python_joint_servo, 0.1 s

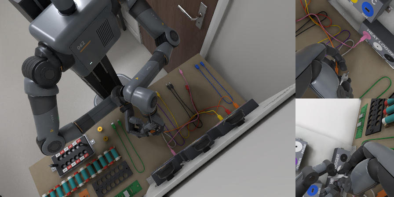R joints 21 53 -80 122 -44 -102 -139, 469 -173 125, 99 16 5, 16 -90 -40, 0, tips 17 36 122, 24 55 126, 6 48 122, -14 43 56. L joints 53 12 -58 104 42 -96 146, 482 -174 131, -8 -69 -72, -51 -59 62, 12, tips 17 -27 107, 26 -66 109, 6 -44 73, -13 -40 65. Torso joints 662. Base. Camera 587 -229 911, -25 23 -94, 82 56 -8
right.servo_j([0.371, 0.917, -1.389, 2.137, -0.776, -1.773, -2.435])
right.gripper.move(0.000)
right.move_thumb(0.017, 0.036, 0.122)
right.move_index(0.024, 0.055, 0.126)
right.move_middle(0.006, 0.048, 0.122)
right.move_ring(-0.014, 0.043, 0.056)
left.servo_j([0.917, 0.215, -1.020, 1.808, 0.727, -1.683, 2.552])
left.gripper.move(0.012)
left.move_thumb(0.017, -0.027, 0.107)
left.move_index(0.026, -0.066, 0.109)
left.move_middle(0.006, -0.044, 0.073)
left.move_ring(-0.013, -0.040, 0.065)
torso.move(0.662)
base.move(0.000, 0.000, 0.000)

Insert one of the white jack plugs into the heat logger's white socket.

right.move_thumb(0.020, 0.061, 0.112)
right.move_index(0.022, 0.037, 0.118)
right.move_middle(0.006, 0.040, 0.117)
right.move_ring(-0.013, 0.043, 0.056)
left.servo_j([0.915, 0.226, -1.007, 1.826, 0.733, -1.695, 2.549])
left.move_middle(0.006, -0.044, 0.074)
left.move_ring(-0.013, -0.040, 0.067)
